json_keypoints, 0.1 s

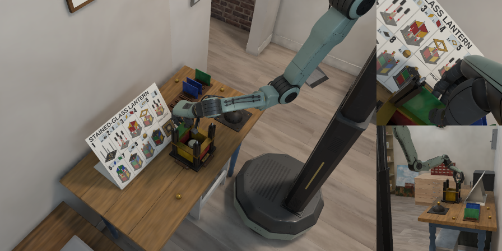R 491 413 185, 10 -14 -99, 99 0 10, 14, tips 19 40 149, 31 72 150, 8 73 150, -14 48 80. Base. Camera -16 1113 1285, 34 -51 -79, -82 -57 1
{"arm": {"points": [478.8, 429.8, 303.3, 473.8, 413.4, 183.3, 507.7, 413.4, 186.7], "thumb": [19.0, 39.5, 148.7], "index": [30.9, 72.5, 149.6], "middle": [8.0, 72.9, 150.0], "ring": [-13.8, 48.3, 79.6]}, "base": [0.0, 0.0, 0.000]}

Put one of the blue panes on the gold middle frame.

{"arm": {"points": [479.5, 426.7, 323.1, 476.2, 409.4, 203.4, 507.2, 411.7, 206.3], "thumb": [19.0, 40.5, 148.7], "index": [30.9, 71.6, 149.6], "middle": [8.0, 71.9, 150.0], "ring": [-13.8, 48.2, 79.6]}}
